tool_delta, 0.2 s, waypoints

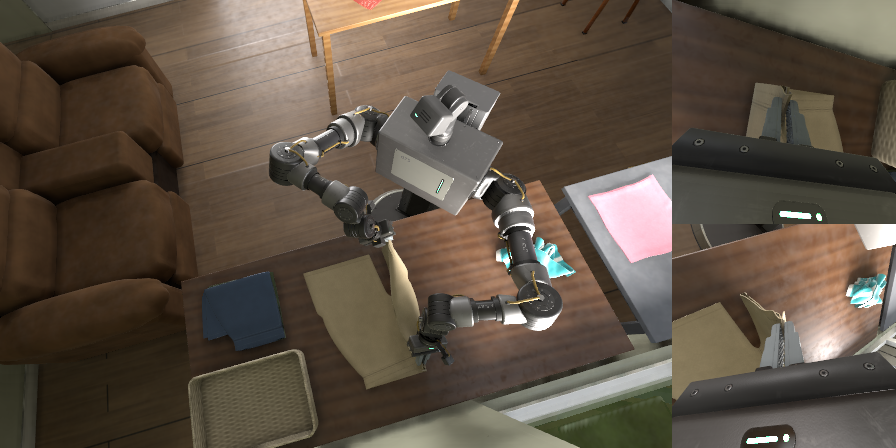R 106 1114 364, 48 87 10, 85 -49 18, 4. L 201 1215 -30, -10 84 -53, -96 -22 -17, 8. Base. Camera 1367, -6 93 35, 100 7 0

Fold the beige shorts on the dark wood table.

R494507504500500500496 L507481498499500502496 B501500490
